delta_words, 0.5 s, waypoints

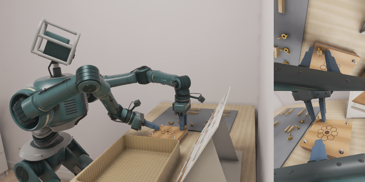R 55 445 1133, 89 46 0, 0 0 -100, 0. L 179 445 1124, -2 100 2, -43 1 -90, 34. Base. Camera 493, -2 22 97, 100 9 0

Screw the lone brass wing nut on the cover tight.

R left 3 down 19 near 1 tipleft 3 L right 2 down 2 tipaway 0 close 34 B500500500
